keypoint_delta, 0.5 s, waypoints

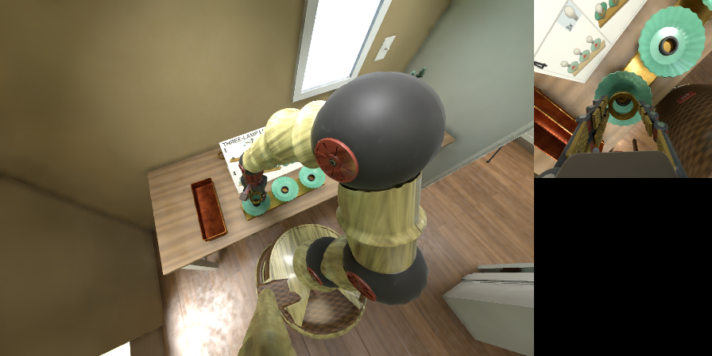R -48 752 313, -1 100 0, 93 1 -37, 55. Base. Camera 897, 0 88 48, 100 0 0

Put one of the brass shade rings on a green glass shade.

R501528499506501497490501503
